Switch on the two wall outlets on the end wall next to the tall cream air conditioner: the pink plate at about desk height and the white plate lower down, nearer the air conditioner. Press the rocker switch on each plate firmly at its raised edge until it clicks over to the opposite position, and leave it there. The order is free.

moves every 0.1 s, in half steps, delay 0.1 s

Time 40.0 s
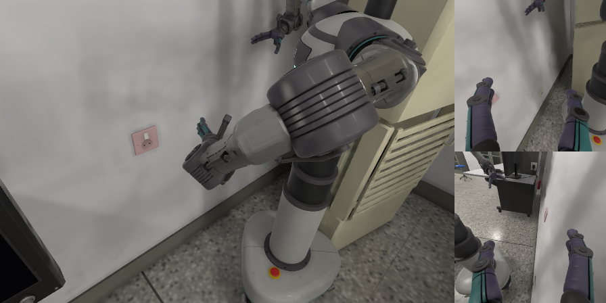C538 R535568488438536431422483561083t500450596i508549597m492549597e553504492 L500585373511527596590539479083t500550596i508451597m492451597e525532309

hold
Rt500505502i500498501m500498501
Rt500521507i500487505m500487505
Rt500543506i500472507m500472507
Rt500560495i500464505m500464505
Rt500560484i500467502m500467502
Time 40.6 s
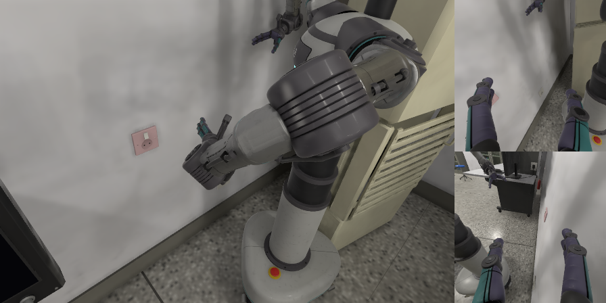C538 R535568488438536431422483561062t500467602i508540601m492540601e553504492 L500585373511527596590539479083t500550596i508451597m492451597e525532309

Ri500478499m500478499
Rt500517490i500494500m500494500
Rt500506496i500494499m500494499
Rt500503498i500489494m500489494
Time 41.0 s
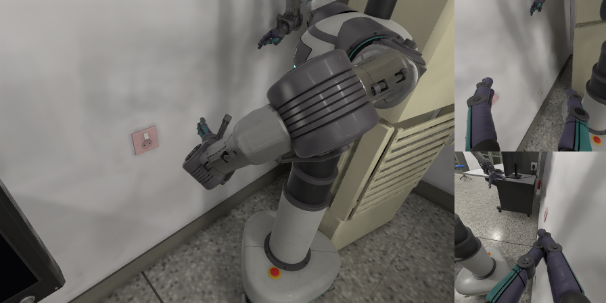C538 R535568488438536431422483561000t500515594i508515604m492515604e553504492 L500585373511527596590539479083t500550596i508451597m492451597e525532309

Rt500494501i500488481m500488481
Rt500488501i500492471m500492471
Rt500488501i500497473m500497473
Rt500489502i500503482m500503482
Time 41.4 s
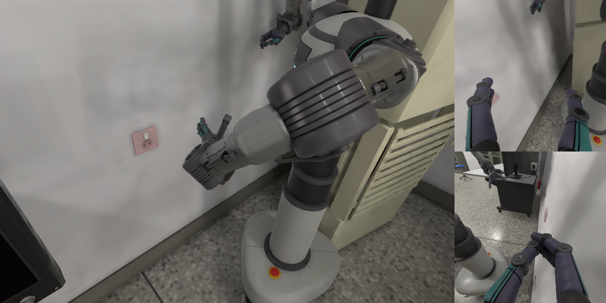C538 R535568488438536431422483561000t500512594i508504590m492504590e553504492 L500585373511527596590539479083t500550596i508451597m492451597e525532309

Ri500501490m500501490
Ri500501494m500501494
Rt500496502
R500502500 L500502500
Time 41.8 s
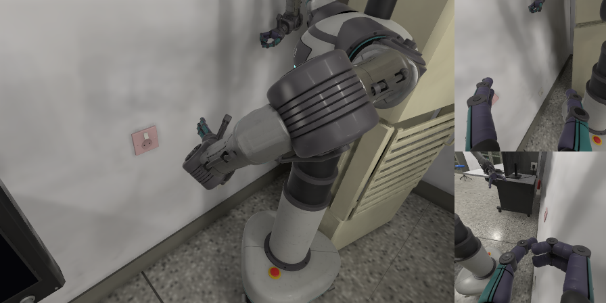C538 R535568488438536431422483561000t500502596i508507573m492507573e553504492 L500585373511527596590539479083t500550596i508451597m492451597e525532309

R500508500i500500499m500500499e500510500 L500508500e500510500
R500518500t500499500e500520500 L500518500e500520500
R500528500e500528498 L500528500e500528500
R500536500e500538500 L500536500e500536500
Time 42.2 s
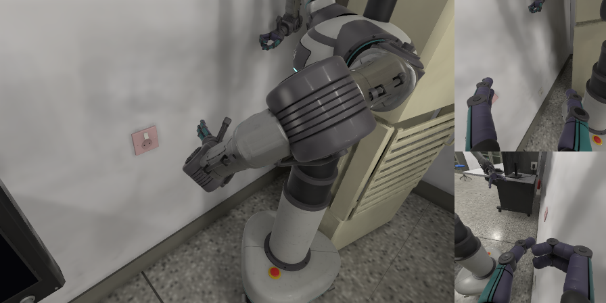C538 R535570488438536431422483561000t500500597i508507572m492507572e553506492 L500587373511527596590539479083t500550596i508451597m492451597e525534309

R500544500e500544502 L500544500e500544500
R500552500e501548506 L500552500e498548502
R500550500e503546505 L500550500e498546502
R502542500e500542500 L500542500e500542500
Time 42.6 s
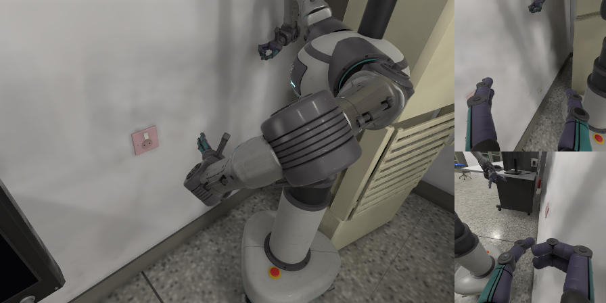C538 R535580488438536430422483561000t500500596i508507572m492507572e553516492 L500596373511527596590539479083t500550596i508451597m492451597e524543309

R502538500e498540498 L502540500e500540500
R500540500e500540500 L500540500e500540500
R500540500e500540500 L500538500e500540500
R500540500e500540500 L500540500e500540500
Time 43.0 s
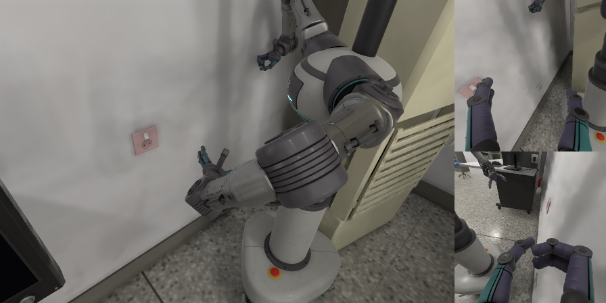C538 R535589488438536431422483561000t500500596i508507572m492507572e553525493 L500606373511527596590539479083t500550596i508451597m492451597e524552309

R500538500e500540500 L500540500e500540500
R500538500e500538500 L500538500e500538500
R500538498e500538500 L500536498e502538498
R500538498e500538498 L500536500e502538498
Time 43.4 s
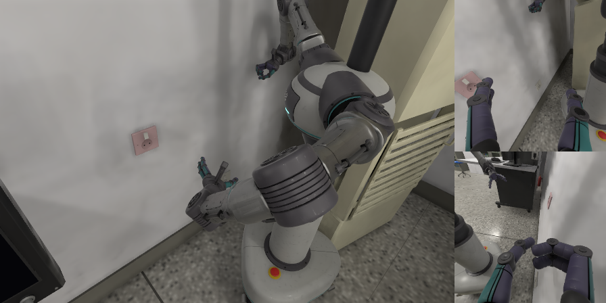C538 R535598488438536431422483561000t500500596i508507572m492507572e553533493 L500614373511527596590539479083t500550596i508451597m492451597e524561309

R500540500e500542498 L500540500e500540500
R500546500e500546502 L502546500e500546502
R500542500e500542502 L500544500e500544500
R500536500e500538500 L500538500e500538500
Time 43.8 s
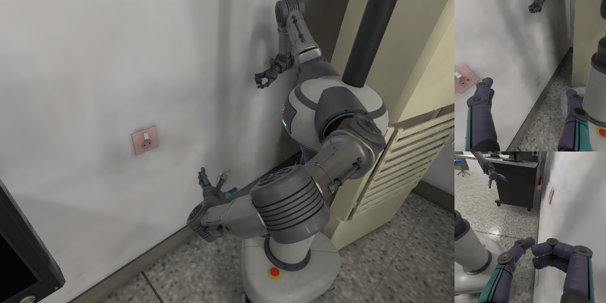C538 R535607488438536431422483561000t500500596i508507572m492507572e553543493 L500623373511527596590539479083t500550596i508451597m492451597e524570309

R502538500e500538500 L500538500e500538500
R502536500e500538498 L500536500e500538500
R500538500e500540498 L500538500e500540500
R500544500e500544500 L502544500e500542500
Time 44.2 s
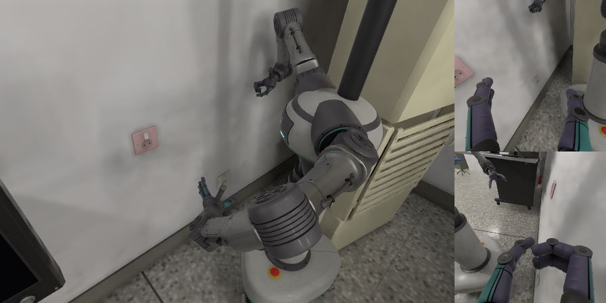C538 R536615488438536431422483561000t500500596i508507572m492507572e553551493 L500632373511527596590539479083t500550596i508451597m492451597e524578309

R500544500e500544502 L500544500e500544500
R500538500e500540500 L500538500e500540500
R500538500e500538500 L500538500e500538500
R500536500e500538498 L500536500e500538500
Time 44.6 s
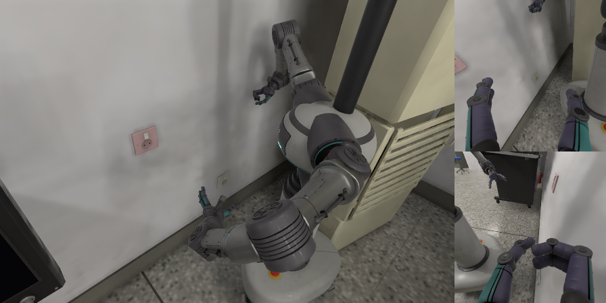C538 R535624488438536431422483561000t500500596i508507572m492507572e553560493 L500641373511527596590539479083t500550596i508451597m492451597e524587309

R500530500e497534493 L500530500e505534497
R500520500e497524493 L500520500e505524497
R500510500 L500510500
hold
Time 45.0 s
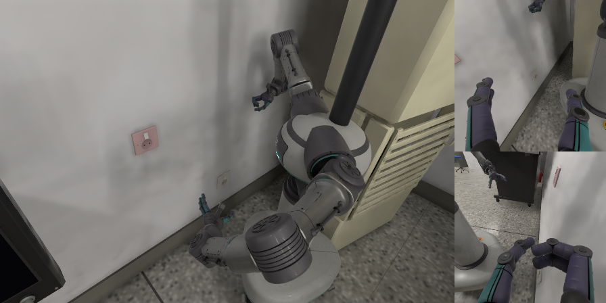C538 R535631488438537431422483561000t500500596i508507572m492507572e553567492 L500647373511528596590539479083t500550596i508451597m492451597e525594309

hold
hold
R497500497
R481500484499504496500
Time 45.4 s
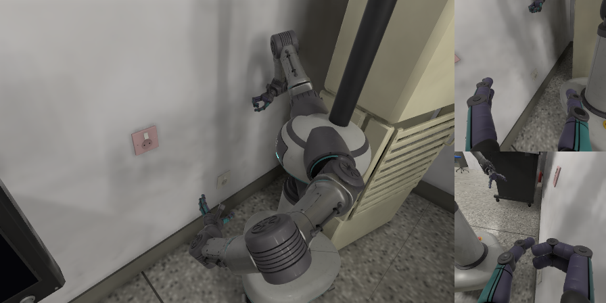C538 R535631488438536431422483561000t500500596i508507572m492507572e553567492 L500648373511527596590539479083t500550596i508451597m492451597e525595309

R462500469500508492500
R441502452499510487500
R426502436500514484500
R421502429500516482500e459472446
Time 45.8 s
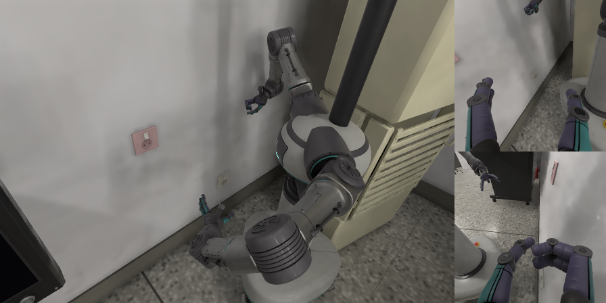C538 R525631480437540434425489565000t500500596i508507572m492507572e549564488 L500648373511527596590539479083t500550596i508451597m492451597e525595309

R424502426498516479500
R427500424499516477500
R429496425501518478500
R431492425503520476500
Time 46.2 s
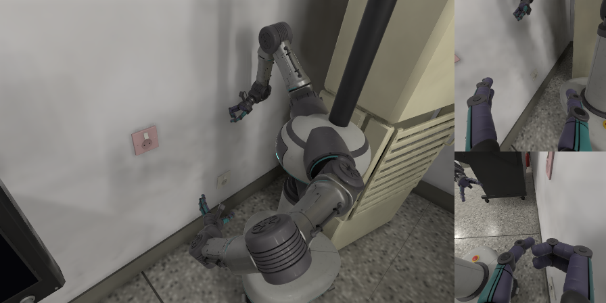C538 R509632464436551442433500574000t500500596i508507572m492507572e541558475 L500648373511527596590539479083t500550596i508451597m492451597e525595309

R432486428503522476500e479472401
R434480428503526478500
R438476431502528480500
R441470434502530484500
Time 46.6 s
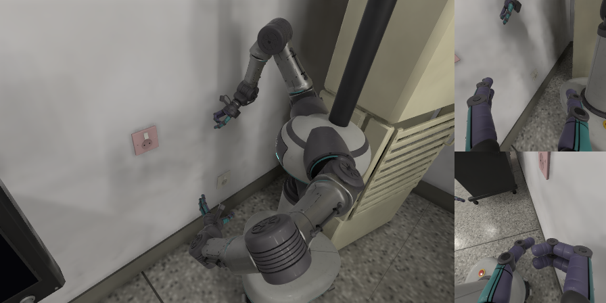C538 R494629449437563454448509585000t500500596i508507572m492507572e537552454 L500648373511527596590539479083t500550596i508451597m492451597e525595309

R443468436501532486500
R444468436501534486500
R446470437499534487500e522494466
R450472440498536491500e513496489
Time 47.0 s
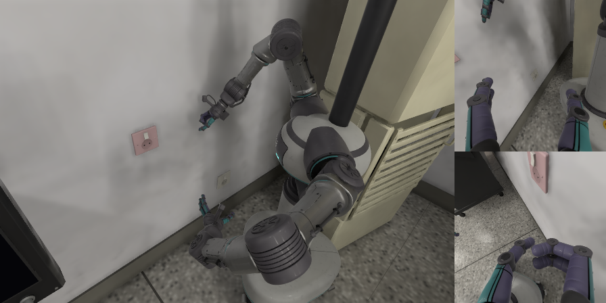C538 R482622435436571470470513595000t500500596i508507572m492507572e542549436 L500648373511527596590539479083t500550596i508451597m492451597e525595309

R453476444499536494500
R454482449499536496500
R453490455498536498500
R451496462500538500500
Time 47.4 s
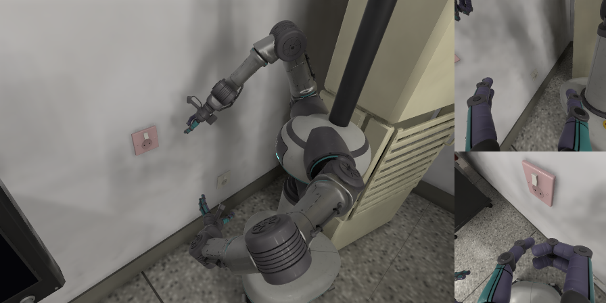C538 R471618423433573487497515599000t500500596i508507572m492507572e542549434 L500648373511527596590539479083t500550596i508451597m492451597e525595309

R451504471503538503500
R451510479503536507500e468536458
R450514485502536509500e466542462
R451520491504536511500e465546464
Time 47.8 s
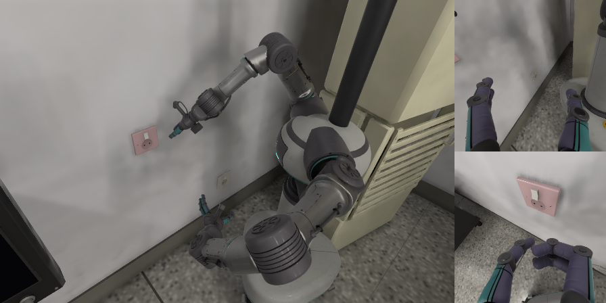C538 R461619418430571507524514596000t500500596i508507572m492507572e535555427 L500648373511527596590539479083t500550596i508451597m492451597e525595309

R454524494503534513500e463548471
R457524499502532517500e460548485
R463524502500532516500e460550495
R471520500499528514500e468544497
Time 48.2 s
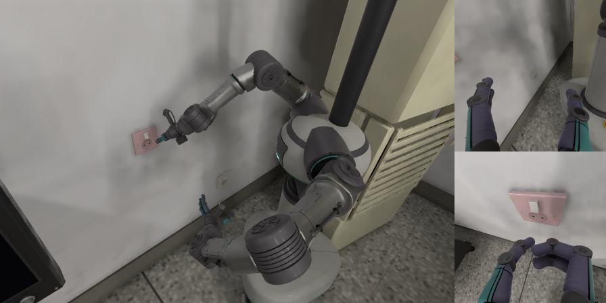C538 R451624417428564526546516587000t500500596i508507572m492507572e527565422 L500648373511527596590539479083t500550596i508451597m492451597e525595309

R482514498500522510500e478536499
R488508499498516508500e485524501
R494506501499510506500e491514502
R498502500
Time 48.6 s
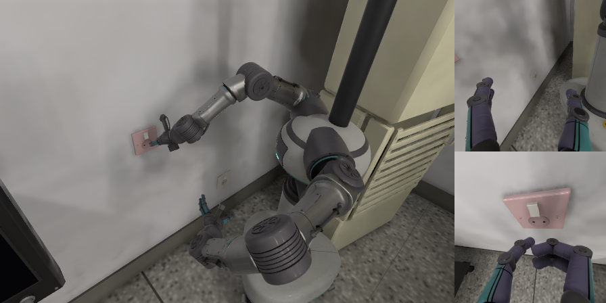C538 R447627417428559537557521579000t500500596i508507572m492507572e522573422 L500648373511527596590539479083t500550596i508451597m492451597e525595309

hold
hold
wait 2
R494498509e492502517
R488496518e488502526
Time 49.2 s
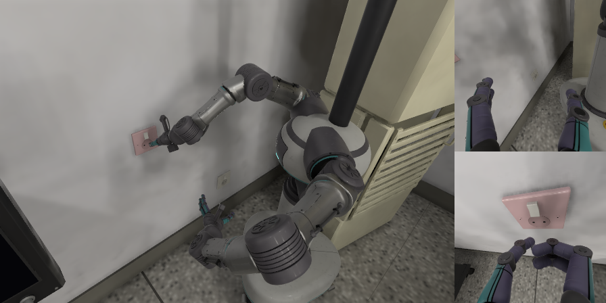C538 R447627417428558537558521579000t500500596i508507572m492507572e521574422 L500648373511527596590539479083t500550596i508451597m492451597e525595309

R485496521e488504524
R485496519e489506520
R486498517e490506518
R489500512e491506514
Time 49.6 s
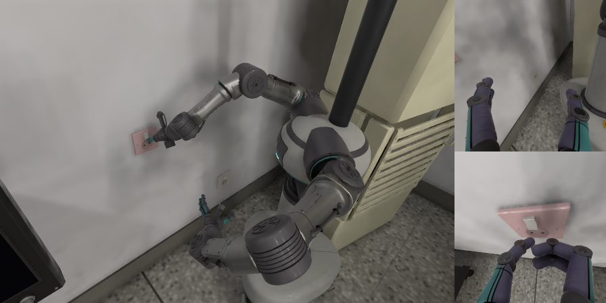C538 R444626421428559537558521579000t500500596i508507572m492507572e518575427 L500648373511527596590539479083t500550596i508451597m492451597e525595309

R492500510e493506515
R492500508e493508513
R492500508
R494498507
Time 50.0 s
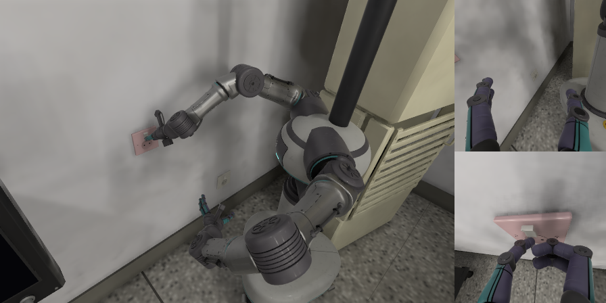C538 R442627423428559537558521579000t500500596i508507572m492507572e517576430 L500648373511527596590539479083t500550596i508451597m492451597e525595309

R496498507 L500498500
R497498505
R505498497
R515498489e501494504 L500500500
R524500477e501494506
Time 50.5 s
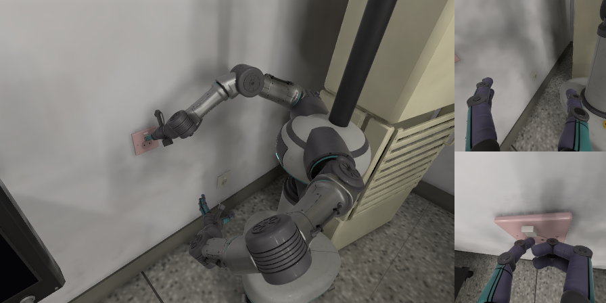C538 R442627423428559537558521579000t500500596i508507572m492507572e517576430 L500648373511527596590539479083t500550596i508451597m492451597e525595309

R525500473e502494500
R522498476e503494495
R516498483
R508500492
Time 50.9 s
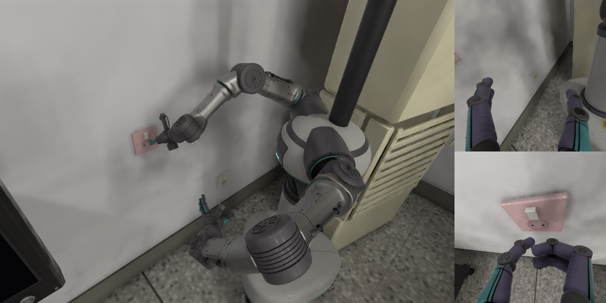C538 R447626418428558537558521579000t500500596i508507572m492507572e517575431 L500648373511527596590539479083t500550596i508451597m492451597e525595309

hold
hold
R514516511499500496500
R528536523499500494500
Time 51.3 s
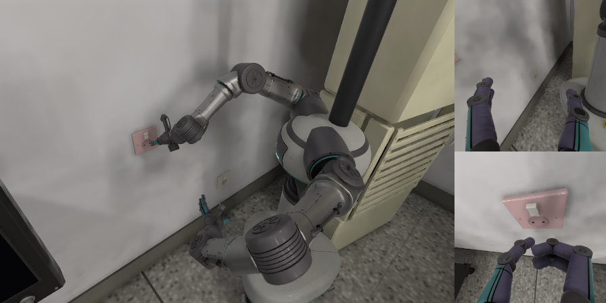C538 R448627417428559537558521579000t500500596i508507572m492507572e518575430 L500648373511527596590539479083t500550596i508451597m492451597e525595309

R542554532500502492500
R553566538500502490500
R558572542500500490500
R559576540500500490500
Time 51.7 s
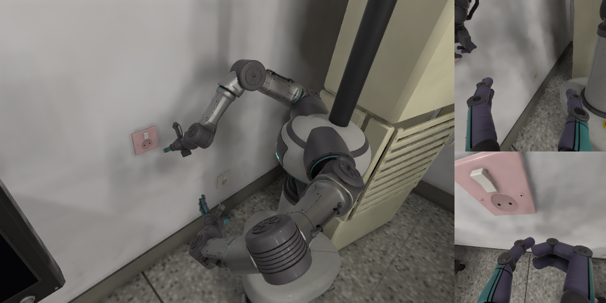C538 R458639424432563538560517578000t500500596i508507572m492507572e518573433 L500648373511527596590539479083t500550596i508451597m492451597e525595309

R557578537502502490500
R555578537502502490500
R555578537502502492500
R553578538502504492500
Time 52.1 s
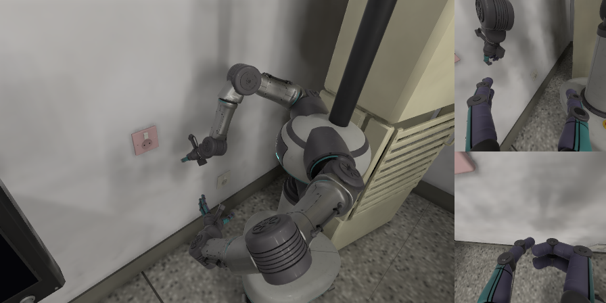C538 R470656433437568539561512578000t500500596i508507572m492507572e515577434 L500648373511527596590539479083t500550596i508451597m492451597e525595309

R551580538503504495500
R551580540503504495500
R551580540503504495500
R548580541505504497500
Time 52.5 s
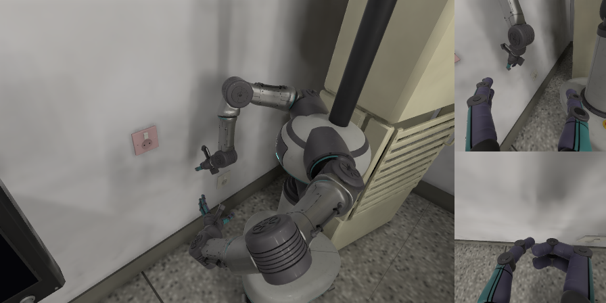C538 R481674441442569542564508576000t500500596i508507572m492507572e511588436 L500648373511527596590539479083t500550596i508451597m492451597e525595309

R546580543506504499500
R548580543506506499500
R547580545506506499500
R545580547506504501500
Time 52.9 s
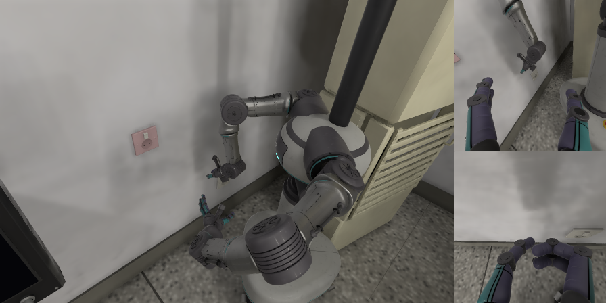C538 R491691450444568547567504574000t500500596i508507572m492507572e509605439 L500648373511527596590539479083t500550596i508451597m492451597e525595309

R544578549508502502500e519584508
R546576551508502502500
R546574551507502504500
R547574554507502504500
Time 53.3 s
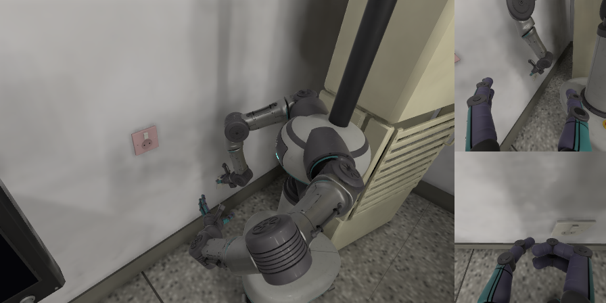C538 R501708461444564552568501573000t500500596i508507572m492507572e513624442 L500648373511527596590539479083t500550596i508451597m492451597e525595309

R549572556505502503500
R549568556505500505500
R543558548
R534544538503500503500
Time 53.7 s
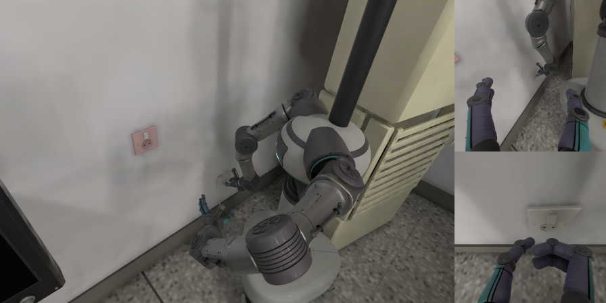C538 R511724473442560555569500573000t500500596i508507572m492507572e524641448 L500648373511527596590539479083t500550596i508451597m492451597e525595309

R525528528
R516516518
R506508510
R502504502
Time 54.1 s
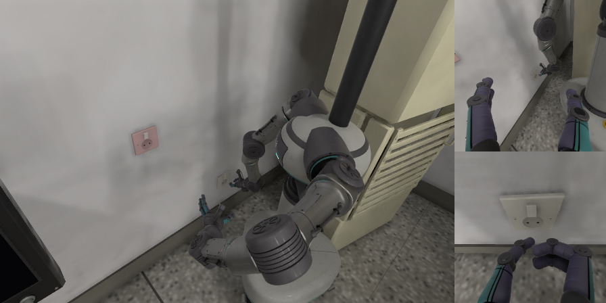C538 R516729479442559556569500573000t500500596i508507572m492507572e532649451 L500648373511527596590539479083t500550596i508451597m492451597e525595309

hold
hold
hold
R492498508
R484498517
